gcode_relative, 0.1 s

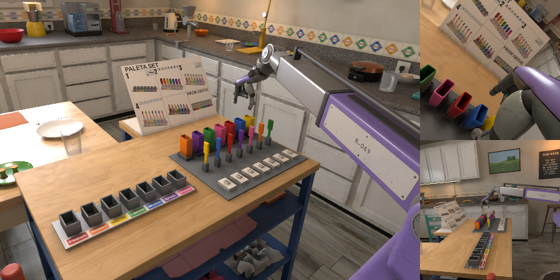R 813 -239 179, -1 0 -100, 100 3 -1, 38, tips 15 8 122, 15 87 123, 6 36 87, -9 31 78, -19 32 70. Base. Camera 25 564 589, 69 -57 -46, -62 -78 4

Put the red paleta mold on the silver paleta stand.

G91 G1 X5.7 Y3.3 Z-10.3
